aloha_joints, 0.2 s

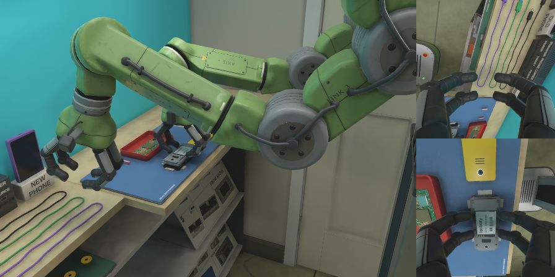R joints -23 -11 49 65 134 129 -23, 454 -40 873, 0 0 -100, -100 1 0, 41, tips 19 -28 131, 18 29 131, -18 29 131, -18 -28 130. L joints 13 -30 63 85 137 123 -39, 476 293 976, 32 8 -95, 90 28 32, 25, tips 18 21 131, 18 -21 131, -18 -20 131, -18 21 131. Torso joints 784. Camera 12 702 1325, 40 -81 -43, -90 -43 -2
[0.235, -0.531, 1.107, 1.484, 2.399, 2.142, -0.681, 0.20, 0.018, 0.021, 0.131, 0.018, -0.021, 0.131, -0.018, -0.020, 0.131, -0.018, 0.021, 0.131, -0.399, -0.197, 0.847, 1.142, 2.335, 2.246, -0.398, 0.33, 0.019, -0.028, 0.131, 0.018, 0.029, 0.131, -0.018, 0.029, 0.131, -0.018, -0.028, 0.130, 0.784]

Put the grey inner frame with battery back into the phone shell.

[0.236, -0.530, 1.107, 1.483, 2.400, 2.142, -0.682, 0.20, 0.018, 0.021, 0.131, 0.018, -0.021, 0.131, -0.018, -0.020, 0.131, -0.018, 0.021, 0.131, -0.400, -0.196, 0.837, 1.145, 2.345, 2.233, -0.390, 0.21, 0.019, -0.018, 0.126, 0.018, 0.013, 0.124, -0.018, 0.013, 0.124, -0.018, -0.013, 0.123, 0.784]
